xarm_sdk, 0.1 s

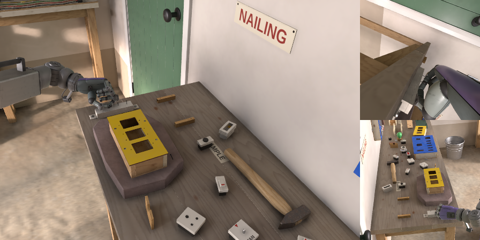R 706 315 29, 16 -94 -31, 99 16 3, 0, tips 18 43 103, 20 52 102, 7 33 77, -8 29 70, -17 31 62. Base. Camera 545 -482 601, 37 70 -62, 89 -44 3
arm.set_servo_cartesian([706.2, 315.3, 28.9, 175.1, 71.9, 94.4])
arm.set_gripper_position(0)
arm.move_thumb(18.0, 42.5, 102.5)
arm.move_index(19.9, 52.1, 102.0)
arm.move_middle(6.6, 32.9, 77.4)
arm.move_ring(-7.9, 29.5, 69.8)
arm.move_little(-17.0, 31.2, 61.9)
base.move(0.0, 0.0, 0.0)

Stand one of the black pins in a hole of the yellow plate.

arm.set_servo_cartesian([706.5, 315.1, 36.4, 175.0, 71.9, 94.4])
arm.move_thumb(18.0, 44.4, 101.5)
arm.move_index(20.3, 49.1, 99.9)
arm.move_middle(6.5, 32.8, 77.1)
arm.move_ring(-8.1, 29.3, 69.3)
arm.move_little(-16.9, 31.7, 62.7)
base.move(-0.1, 0.0, 0.0)
